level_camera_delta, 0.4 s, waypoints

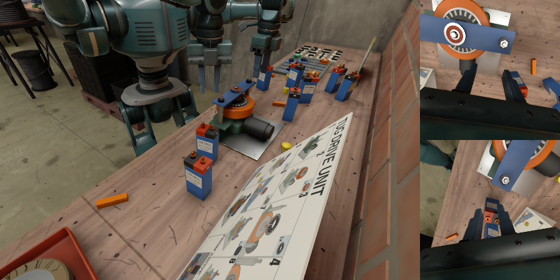R 1 238 521, 0 100 0, 100 0 7, 27. L 179 246 674, -1 100 0, 64 0 77, 47. Base. Camera 1315, 1 64 77, 100 -1 0

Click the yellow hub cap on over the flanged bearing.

R459495454 L543527425499500500500 B500500500
